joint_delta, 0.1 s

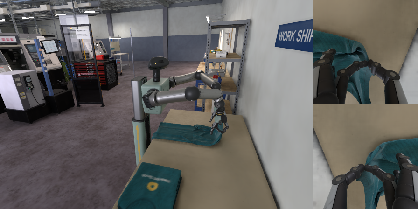R joints 110 23 -114 90 -70 9 -22, 617 -130 128, 17 0 -99, -98 3 -17, 0, tips 0 -12 145, 23 78 145, 0 2 142, -23 78 145. L joints 106 19 -109 86 -73 8 -24, 618 88 124, 17 -1 -99, 99 -2 17, 0, tips 0 11 144, 23 -78 145, 0 -1 141, -23 -86 142. Torso joints 680. Base. Camera 469 -1367 822, -27 89 -36, 96 28 -3

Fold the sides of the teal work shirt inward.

R467461483398497557441500t500529482i500500500m500469476 L470449477378491565431500t500472483i500500499m500530479 B500500500
